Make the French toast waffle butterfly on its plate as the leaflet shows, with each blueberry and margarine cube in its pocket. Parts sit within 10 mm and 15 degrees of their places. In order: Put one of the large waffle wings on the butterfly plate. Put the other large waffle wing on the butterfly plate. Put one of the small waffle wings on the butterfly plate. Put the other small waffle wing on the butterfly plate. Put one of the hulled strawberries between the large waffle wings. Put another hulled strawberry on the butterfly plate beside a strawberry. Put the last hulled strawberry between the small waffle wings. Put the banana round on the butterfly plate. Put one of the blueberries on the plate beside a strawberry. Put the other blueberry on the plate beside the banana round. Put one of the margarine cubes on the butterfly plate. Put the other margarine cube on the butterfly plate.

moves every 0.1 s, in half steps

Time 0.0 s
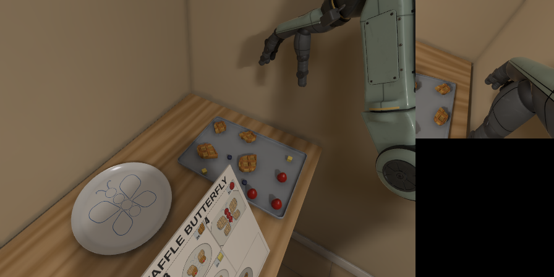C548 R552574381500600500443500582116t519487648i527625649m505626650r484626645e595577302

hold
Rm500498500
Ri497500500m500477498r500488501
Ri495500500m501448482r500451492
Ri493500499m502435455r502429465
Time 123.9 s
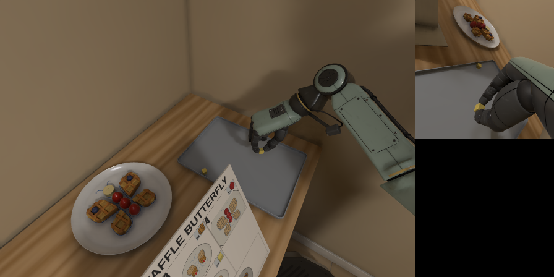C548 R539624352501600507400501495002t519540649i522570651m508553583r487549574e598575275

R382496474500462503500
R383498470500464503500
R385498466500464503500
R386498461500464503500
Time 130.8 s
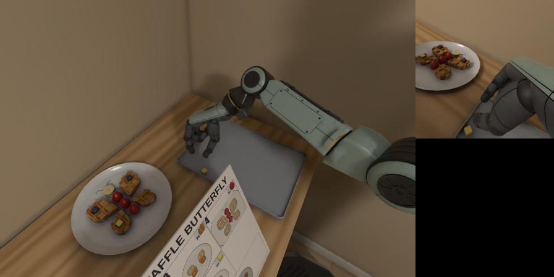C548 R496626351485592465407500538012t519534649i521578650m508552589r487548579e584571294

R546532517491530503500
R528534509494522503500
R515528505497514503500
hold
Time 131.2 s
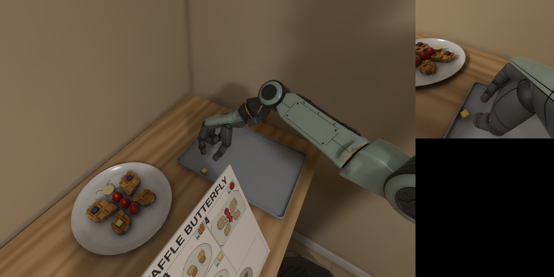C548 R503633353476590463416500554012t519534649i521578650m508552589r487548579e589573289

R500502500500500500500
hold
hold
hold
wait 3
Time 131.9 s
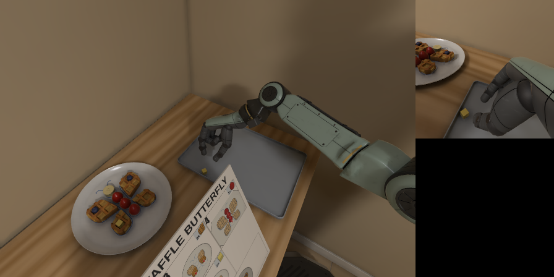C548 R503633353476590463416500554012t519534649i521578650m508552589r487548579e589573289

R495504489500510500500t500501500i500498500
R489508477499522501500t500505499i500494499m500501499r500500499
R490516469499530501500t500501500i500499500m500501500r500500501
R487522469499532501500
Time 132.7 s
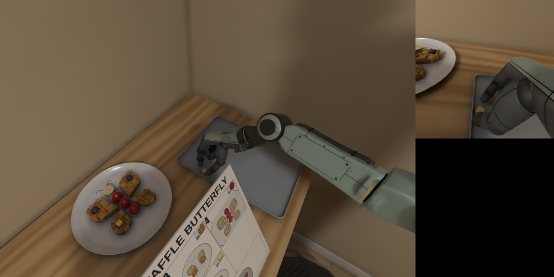C548 R499642346465589470436501577011t519535649i521577650m508553589r487548580e595575277

R501512501
hold
hold
Rt500502500i500498500
Rt500505500i500495500
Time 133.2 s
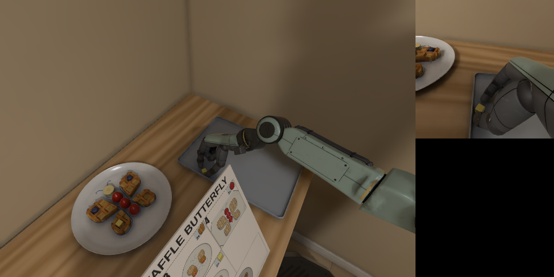C548 R499643346465589471436500577011t519535649i521577650m508553589r487548580e594575277

hold
Rt500505500i501494500
Rt500504500i501494500
Rt500501499i500497499
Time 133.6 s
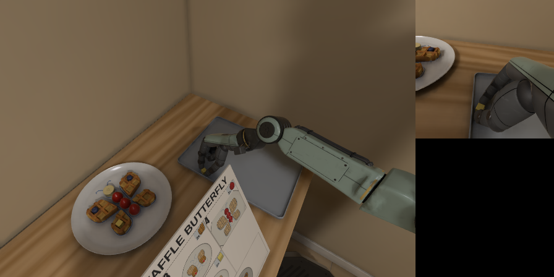C548 R499643346465589471436500577004t519540649i521571651m508553589r487548580e594575277

R500498500t500503498i500496498m500499498r500501497
R500484500m500500496r500500496
R499466499t501507499i501495499
R497450500500498500500m500500496r500500496
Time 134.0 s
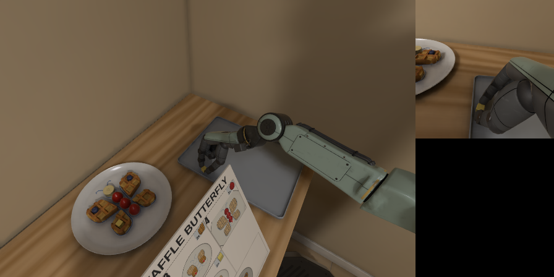C548 R499641346465589471436500577003t519540648i521570650m508553586r487549577e595575276

R492440497500492500500
R468438489500484500500
R438446481500476500500
R416468475500470500500
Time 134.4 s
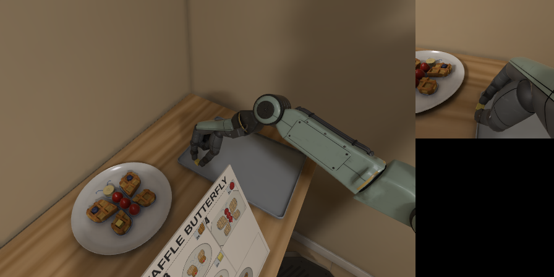C548 R492626344468589468428500569002t519541649i522571651m508553584r487549574e592575280

R406490470500468500500
R405500469500470500500
R409500471499472501500
R421502475499476501500
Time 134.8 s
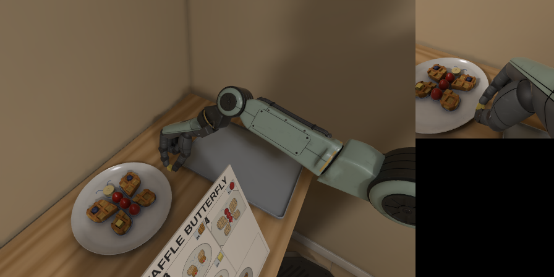C548 R472625337477589461414500551002t519541649i522571651m508553584r487549574e577571291

R437506480499480501500
R455514485500486500500
R472518491501492501500
R489512497
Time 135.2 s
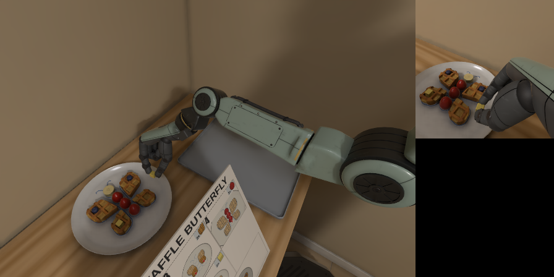C548 R461628333482589459408500540002t519541649i522571651m508553584r487549574e568567296

hold
R501500499500500500500
hold
R499502499
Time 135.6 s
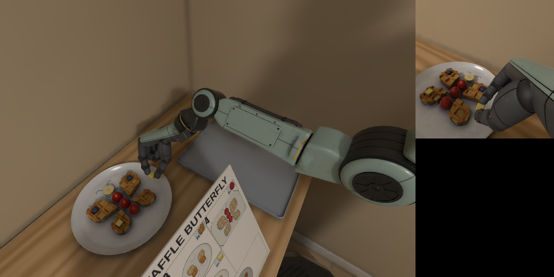C548 R461628333482589459408500540002t519541649i522571651m508553584r487549574e568567296

R495504486499504501500
R490506469497508503500
R486514459497510503500
R484520457496512501500t502505499m500500499r500501499
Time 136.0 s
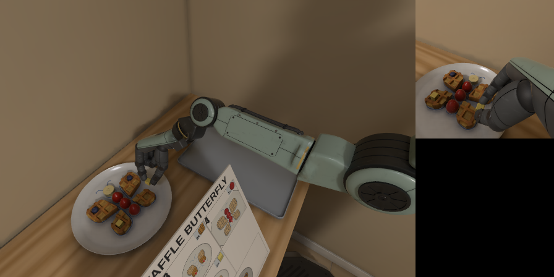C548 R458630327479588458410499544002t519541649i522571651m508553584r487549574e569568293

R488532467496510501500
R493538484499508501500
R499532496
R501522499
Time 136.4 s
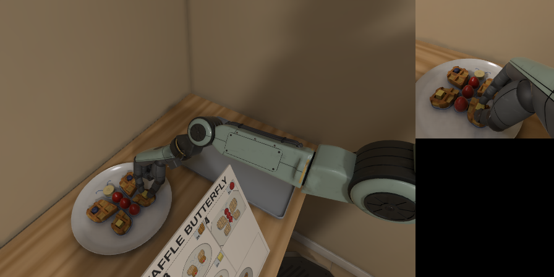C548 R457637323476587458413500549002t520541649i522571651m508553583r487550573e569569290

R500510500
hold
hold
Rt500502499i500497499
Rt500501500i500499500
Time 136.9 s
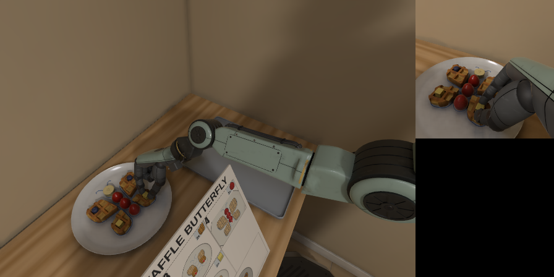C548 R457639323476587458413500550002t520541649i522571651m508553583r487550573e569569291

Rt500499500i500501500
hold
Rt500499500i500502500
hold
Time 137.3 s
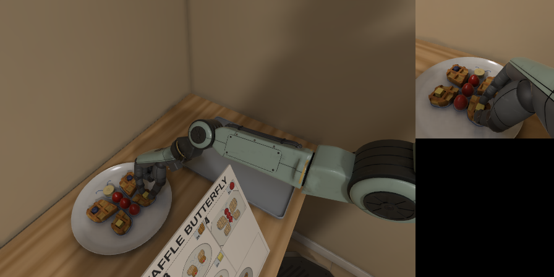C548 R457639323476587458413500550005t519539649i522572651m508553583r487550573e569569291

Rt500495500i499506500
Rt500492500i499508500m500500503r500499503
Rt500490499i498510499m500499504r500499505
Rt500489499i498510499m500499504r500499505
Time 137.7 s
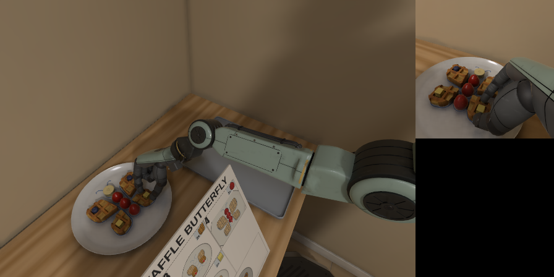C548 R457639323476587458413500550013t519533649i521578651m508552584r487549574e569569291

Rt500489500i499511500m500500503r500500504
Rt500489500i499511500m499500503r500500502
Rt500493500i500507500m499501502
Rt500497500
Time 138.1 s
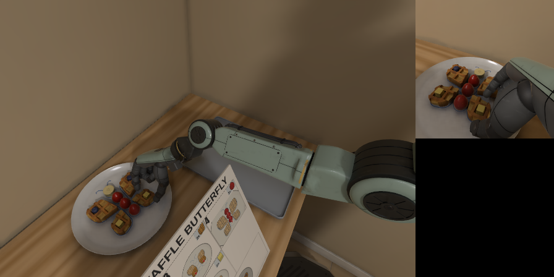C548 R457639323476587458413500550032t519521649i519592650m508552589r487549579e569569291

hold
hold
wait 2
R500490500
R500476500
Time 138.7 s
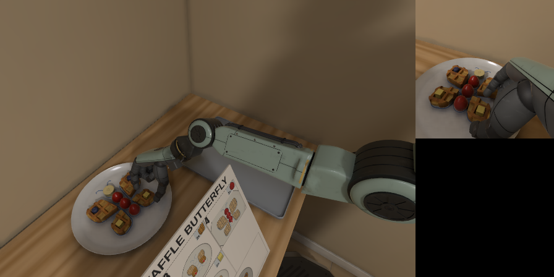C548 R457637323476588458413500550035t519519649i520593650m507553589r487549579e569569291

R500458500
R501442501500498500500
R503428503500494500500
R503416509499492499500
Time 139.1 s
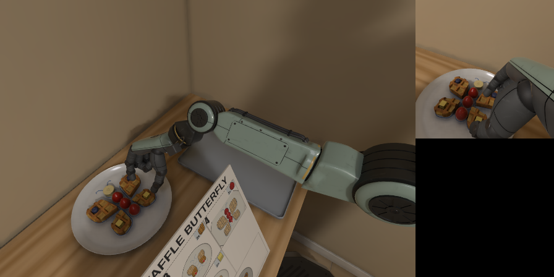C548 R457625323476588458412499548035t519519649i520593650m507553589r487549579e571569290

R509424527
R518448554500500500500
R524474569499504501500
R524492569497506500500
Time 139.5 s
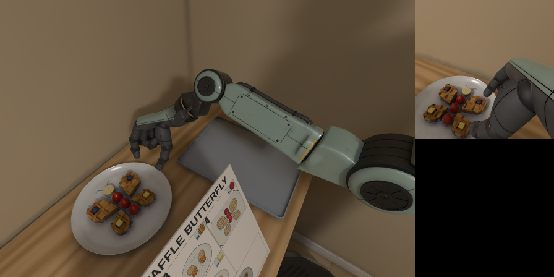C548 R461613335476587458413500549035t519519649i520593650m507553589r487549579e570568294

R518506551499504499500
R510518531
R505518517
hold
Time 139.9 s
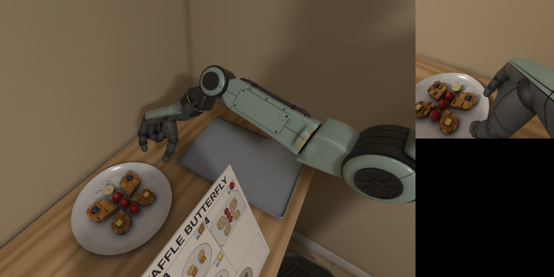C548 R463616341476587457413500549035t519519649i520593650m507553589r487549579e570567297

hold
hold
hold
hold
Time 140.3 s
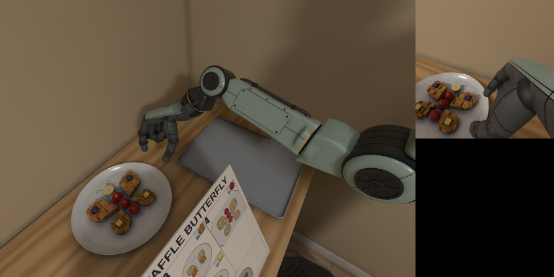C548 R463616341476587458413500550035t519519649i520593650m507553589r487549579e570567297

hold
hold
hold
hold
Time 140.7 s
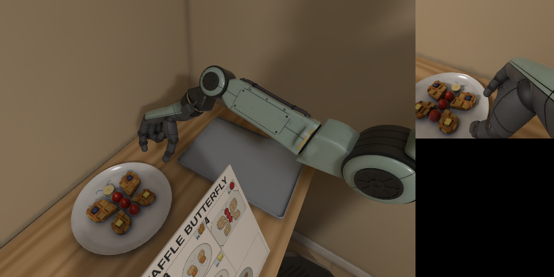C548 R463616341476587458413500550035t519519649i520593650m507553589r487549579e570567297

done
